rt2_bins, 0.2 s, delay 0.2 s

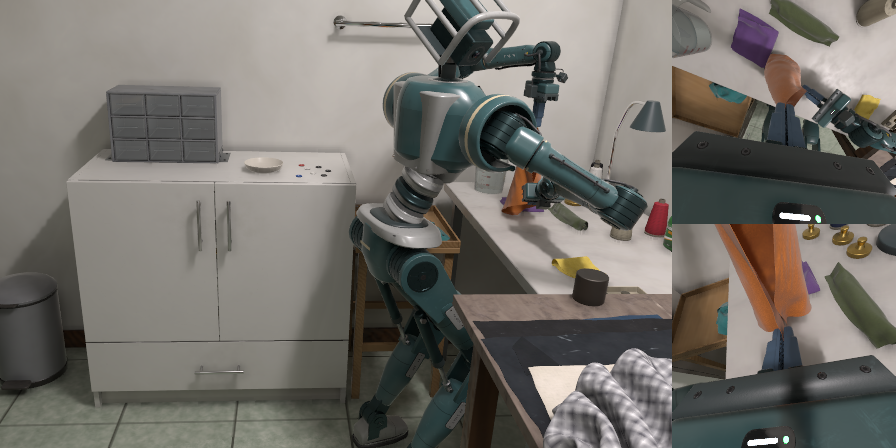R 391 32 847, 32 78 -53, 92 -38 0, 3. L 427 109 1072, 0 -1 -100, -9 -100 1, 1. Base. Camera -842 -1400 1416, 36 87 -35, 93 -37 4

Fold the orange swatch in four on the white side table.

0 128 128 128 128 128 128 255 128 128 128 128 128 128 255 128 128 128
